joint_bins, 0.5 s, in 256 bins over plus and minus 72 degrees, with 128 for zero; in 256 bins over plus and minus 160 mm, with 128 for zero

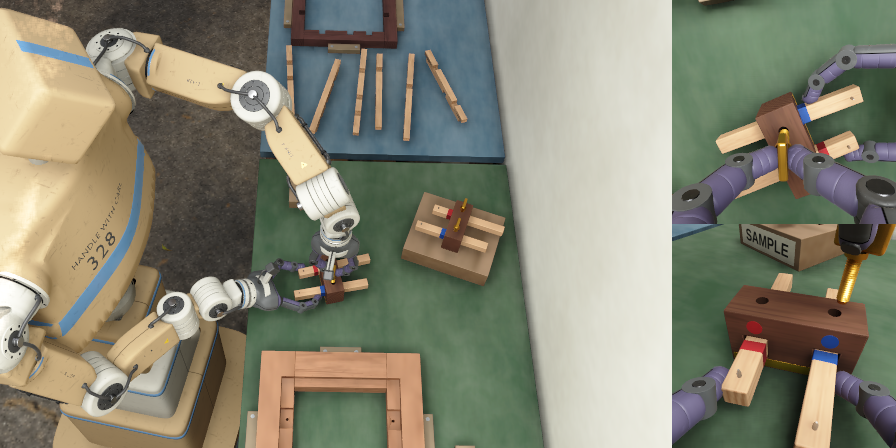R joints 14 -4 -63 78 20 -29 101, 420 113 26, 71 54 -46, 60 -80 0, 64, tips 0 -42 146, 0 39 147. L joints 97 -5 -118 52 -71 23 153, 476 109 113, 0 0 -100, -100 -6 0, 1, tips 0 8 145, 0 -9 146. Torso joints 591. Base. Camera 582 -612 1495, -8 51 -85, 98 20 3

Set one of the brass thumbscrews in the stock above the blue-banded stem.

128 128 128 128 128 128 128 101 128 128 128 128 128 128 123 128 133 122 124 123 145 0 128 128 128 128 128 128 128 128 128 128
